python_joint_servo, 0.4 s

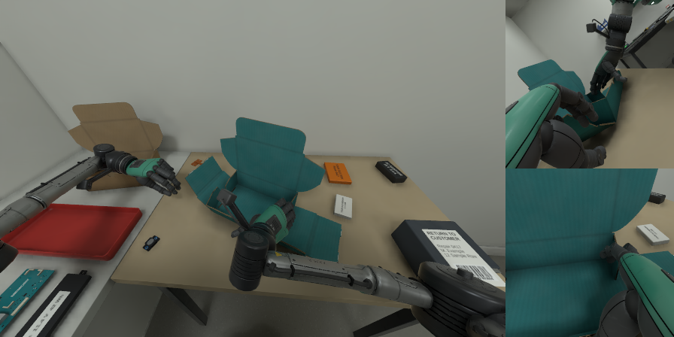R joints 58 19 -80 120 -4 -111 136, 454 37 43, 49 36 -79, 65 -76 6, 96, tips 15 -36 106, 21 129 107, 5 131 108, -13 134 102, -30 124 85. L joints 62 57 -51 57 144 -101 -103, 497 313 78, -4 -63 -78, 16 77 -62, 34, tips 15 -22 124, 24 -71 126, 6 -71 126, -10 -40 66, -22 -39 60. Torso joints 195. Base. Head 7 29. Camera 171 12 452, 77 11 -63, 12 -99 -2
right.servo_j([1.010, 0.323, -1.396, 2.101, -0.068, -1.930, 2.375])
right.gripper.move(0.096)
right.move_thumb(0.015, -0.036, 0.106)
right.move_index(0.021, 0.129, 0.107)
right.move_middle(0.005, 0.131, 0.108)
right.move_ring(-0.013, 0.134, 0.102)
right.move_little(-0.030, 0.124, 0.085)
left.servo_j([1.087, 0.990, -0.890, 0.997, 2.520, -1.759, -1.806])
left.gripper.move(0.034)
left.move_thumb(0.015, -0.022, 0.124)
left.move_index(0.024, -0.071, 0.126)
left.move_middle(0.006, -0.071, 0.126)
left.move_ring(-0.010, -0.040, 0.066)
left.move_little(-0.022, -0.039, 0.060)
torso.move(0.195)
base.move(0.000, 0.000, 0.000)
head.move(0.122, 0.498)

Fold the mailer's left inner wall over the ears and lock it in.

right.servo_j([0.996, 0.335, -1.379, 2.100, -0.051, -1.901, 2.392])
right.move_thumb(0.015, -0.037, 0.106)
right.move_index(0.022, 0.130, 0.107)
right.move_middle(-0.019, 0.143, 0.095)
right.move_ring(0.005, 0.100, 0.114)
right.move_little(-0.030, 0.124, 0.084)
left.servo_j([1.188, 0.945, -0.924, 1.144, 2.367, -1.696, -1.622])
left.gripper.move(0.025)
left.move_thumb(0.015, -0.025, 0.124)
left.move_index(0.024, -0.067, 0.126)
left.move_middle(0.006, -0.068, 0.126)
left.move_ring(-0.010, -0.039, 0.066)
left.move_little(-0.021, -0.039, 0.060)
